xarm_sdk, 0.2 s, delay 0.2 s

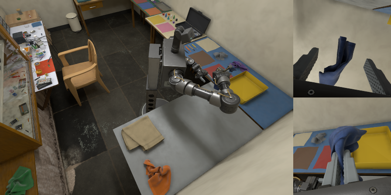R 516 -55 1177, 66 68 -33, 71 -70 -1, 7. L 471 73 907, 49 -87 0, 87 49 0, 82. Base. Camera -115 -977 2038, -3 56 -83, 100 7 1
right.set_servo_cartesian([515.8, -55.5, 1176.6, -178.2, -70.8, 43.8])
right.set_gripper_position(56)
left.set_servo_cartesian([470.8, 73.3, 906.7, -101.6, 89.9, -162.1])
left.set_gripper_position(636)
base.move(0.0, 0.0, 0.0)

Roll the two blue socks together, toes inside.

right.set_servo_cartesian([529.9, -56.7, 1166.9, -178.0, -68.3, 30.8])
right.set_gripper_position(42)
left.set_servo_cartesian([469.1, 54.8, 910.2, -121.1, 89.9, -172.4])
